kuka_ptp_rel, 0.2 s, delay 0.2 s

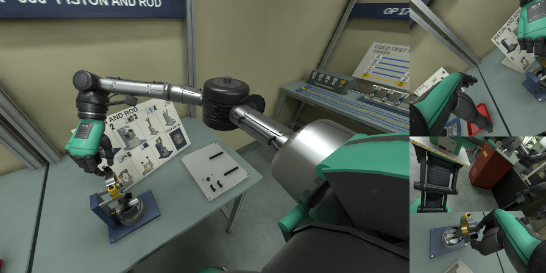R joints 89 11 -86 60 122 -92 -89, 461 36 237, 0 -1 -100, -76 64 -1, 9, tips 15 30 124, 15 65 126, 6 43 74, -10 40 66, -22 39 59. L joints 55 85 -38 135 71 -78 50, 401 270 312, 0 0 -100, -100 0 0, 96, tips 15 12 123, 21 -106 124, 4 -106 125, -13 -107 122, -28 -104 102. Torso joints 346. Base. Camera 88 -47 582, 63 -42 -65, -54 -84 2

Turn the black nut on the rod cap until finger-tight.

R: PTP_REL {A1 -0.13, A2 -0.16, A3 -0.04, A4 -0.24, A5 -0.09, A6 0.05, A7 -0.14}
R: GRIP(9.1)
L: PTP_REL {A1 -0.02, A2 0.04, A3 -0.01, A4 -0.03, A5 0.02, A6 0.06, A7 -0.04}
